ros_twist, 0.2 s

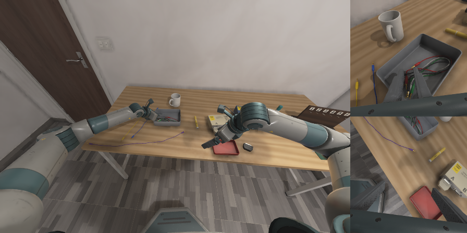R 471 -213 170, 32 21 -92, 64 -76 6, 128. L 775 67 39, 51 -51 -69, -70 -71 0, 26. Base. Camera 137 -4 672, 70 -3 -71, -4 -100 0

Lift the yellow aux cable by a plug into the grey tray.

right_twist: {linear: {x: 0.000, y: 0.000, z: 0.000}, angular: {x: 0.00, y: 0.00, z: 0.00}}
right_gripper: {position: 0.128}
left_twist: {linear: {x: -0.062, y: 0.062, z: 0.094}, angular: {x: 0.00, y: 0.00, z: 0.00}}
left_gripper: {position: 0.026}
cmd_vel: {linear: {x: 0.000, y: 0.000}, angular: {z: 0.00}}
